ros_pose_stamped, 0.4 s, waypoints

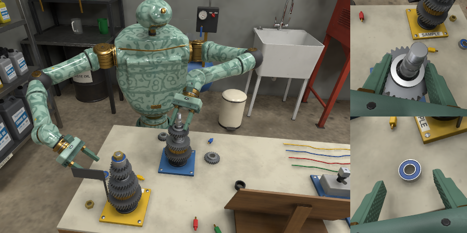R 567 -310 836, 28 71 -65, 93 -37 0, 69. L 556 45 983, 61 -46 -65, -61 -79 -1, 49. Base. Camera 1275 -118 1534, -81 16 -57, 19 98 1
right_pose: {position: {x: 0.5671, y: -0.3102, z: 0.8363}, orientation: {x: -0.753, y: -0.509, z: -0.346, w: 0.235}}
right_gripper: {position: 0.0695}
left_pose: {position: {x: 0.5559, y: 0.0448, z: 0.9830}, orientation: {x: 0.858, y: -0.296, z: 0.399, w: 0.133}}
left_gripper: {position: 0.0487}
base: {forward: 0.0000, left: 0.0000, turn_left: 0.000}

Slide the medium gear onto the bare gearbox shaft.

right_pose: {position: {x: 0.5659, y: -0.3102, z: 0.8376}, orientation: {x: -0.754, y: -0.507, z: -0.347, w: 0.235}}
left_pose: {position: {x: 0.5545, y: 0.0454, z: 0.9556}, orientation: {x: 0.858, y: -0.292, z: 0.400, w: 0.133}}
left_gripper: {position: 0.0386}
